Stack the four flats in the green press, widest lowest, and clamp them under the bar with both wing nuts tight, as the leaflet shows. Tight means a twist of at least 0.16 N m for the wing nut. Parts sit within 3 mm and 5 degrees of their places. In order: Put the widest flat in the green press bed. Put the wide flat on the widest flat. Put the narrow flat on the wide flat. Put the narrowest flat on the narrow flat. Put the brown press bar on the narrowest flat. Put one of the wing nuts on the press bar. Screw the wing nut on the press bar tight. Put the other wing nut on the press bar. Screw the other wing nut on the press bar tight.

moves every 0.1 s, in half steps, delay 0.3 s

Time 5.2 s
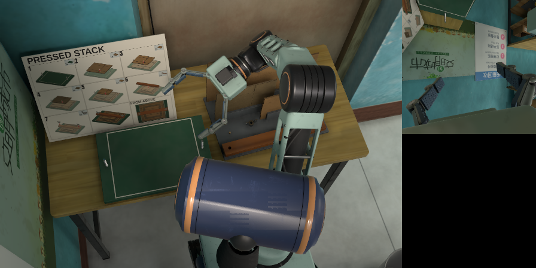C563 R484770402423530444563525426138e548694375

hold
R502502500502498500500
R504506499508496499500
R510516498517490495500
R518526499529480493500e480494489
R529534501541472491500e471490487
R540538505549462489500e470488479
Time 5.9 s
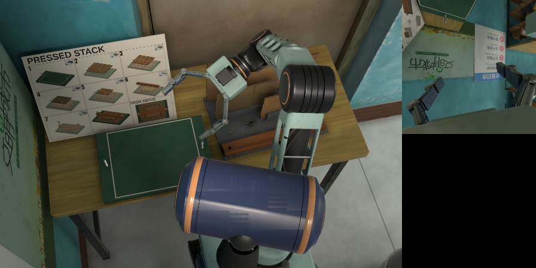C563 R485771402424533444565527429138e548693374

R555536514557452488500e469486473
R568532527562444485500e468486467
R582524538566432480500e467484463
R591516545561426475500e469486463
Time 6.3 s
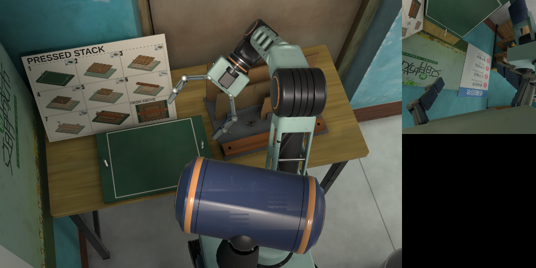C563 R492779403441556442581541457138e543692371

R600506549551422467500e472488466
R603496553540424460500e473492472
R600486559533422458500e473494476
R591478565525418459500e476496478
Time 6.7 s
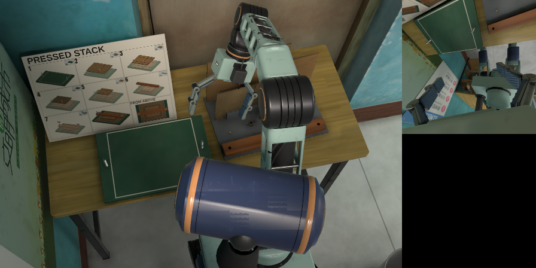C563 R510783411479586454592534521138e536689364

R579470569517408460500e474496480
R563466568507404462500e474498482
R543464561498412466500e477498484
R531462559494420467500e479500485
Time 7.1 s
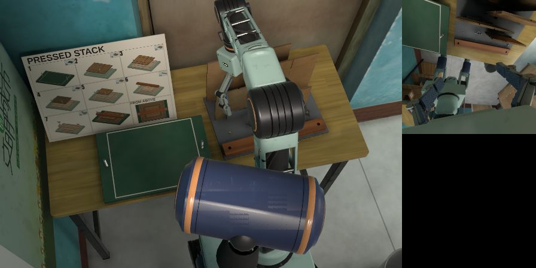C563 R531780424527594477566499575138e531687359

R520462553492428467500e481500487
R512466545491440471500e486500488
R507468537491452475500e488498490
R503474530495466481500e493500493
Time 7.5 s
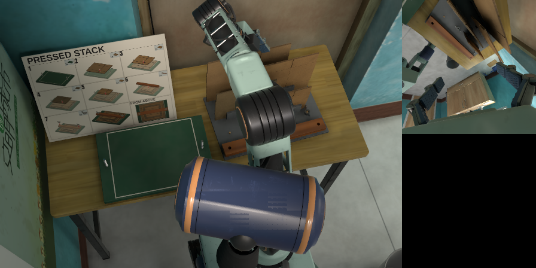C563 R539773436553585500514491599138e526687356

R499484518498478486500e495500495
R500492510499488492500
hold
R500500500
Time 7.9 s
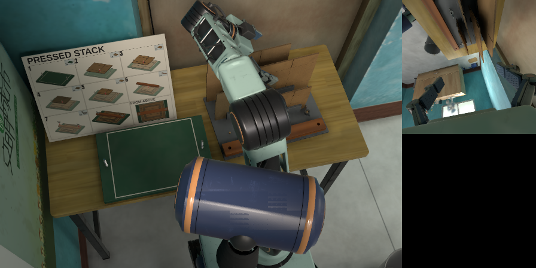C563 R541766445564575516477499597138e524687354

hold
hold
R494508521500500500460
R484518546500500500460
R475534574500500500460
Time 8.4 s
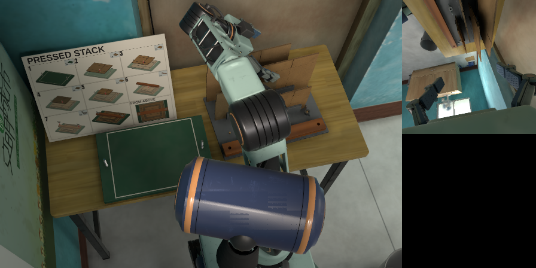C563 R541765446566573519471500596138e523687354

R469542589500500502460
R474552582500500502460
R482554560500500500460
R490546534502498500460
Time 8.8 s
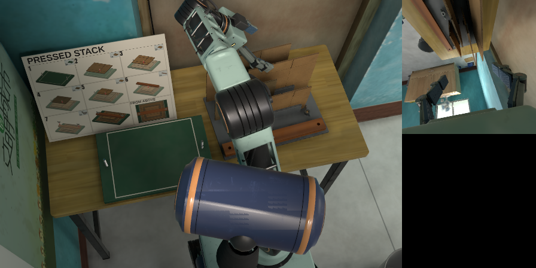C563 R537770457565573519472500596115e517691362

R493532518502498502460
R497516507502498502466
hold
hold
